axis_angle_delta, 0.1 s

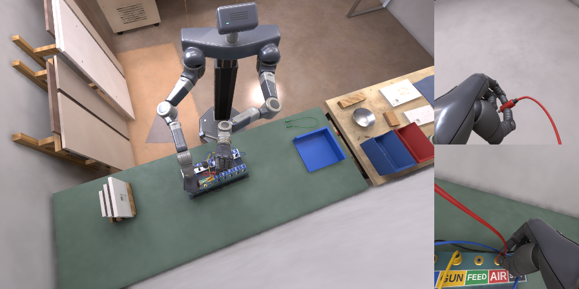R 732 -231 977, 6 23 -97, 99 -11 4, 0, tips 15 35 124, 16 54 126, 7 44 73, -10 41 64, -21 39 58. L 741 -129 1331, 94 -19 -30, -30 -1 -95, 1, tips 18 -35 106, 19 -56 107, 7 -45 63, -10 -43 56, -22 -42 51. Base. Camera 898 -150 2131, -35 4 -94, 7 100 1

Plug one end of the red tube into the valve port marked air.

right position: -0.3 -0.3 -2.0; rotation: -0.32 0.94 -0.13 1.0; thumb: -0.1 0.4 -0.1; index: 0.1 -0.3 -0.1; middle: 0.0 0.0 0.0; ring: 0.0 0.0 0.0; little: 0.0 0.0 -0.1
left position: 0.1 -0.1 0.0; gripper: 0.0; thumb: 0.1 -1.5 -0.8; index: 0.3 1.4 -0.9; middle: 0.0 0.0 0.0; ring: 0.0 0.1 -0.1; little: 0.1 0.1 0.0
base: 0.0 0.0 0.0
